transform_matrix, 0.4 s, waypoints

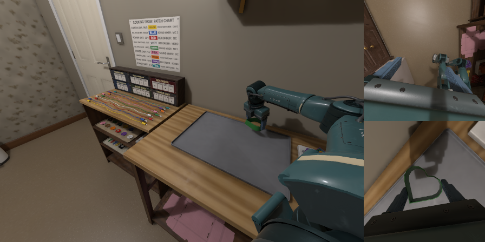R 397 -691 79, -5 -36 -93, -99 17 -1, 81. L 333 434 296, 0 0 -100, 0 -100 0, 110. Base. Head -32 33. Camera 105 -47 474, 71 -44 -55, -53 -85 0
right matrix: -0.158 -0.986 -0.054 0.397 -0.916 0.167 -0.364 -0.691 0.368 -0.008 -0.930 0.079; gripper: 0.081
left matrix: 1.000 0.001 0.000 0.333 0.001 -1.000 0.000 0.434 0.000 0.000 -1.000 0.296; gripper: 0.110
base: 0.000 0.000 0.000
head: -0.559 0.577

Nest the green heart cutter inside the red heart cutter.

right matrix: 0.058 -0.998 0.032 0.317 -0.928 -0.066 -0.368 -0.724 0.369 -0.009 -0.929 0.099; gripper: 0.071
left matrix: 1.000 0.001 0.001 0.332 0.001 -1.000 0.000 0.434 0.001 0.000 -1.000 0.296
base: 0.000 0.000 0.001
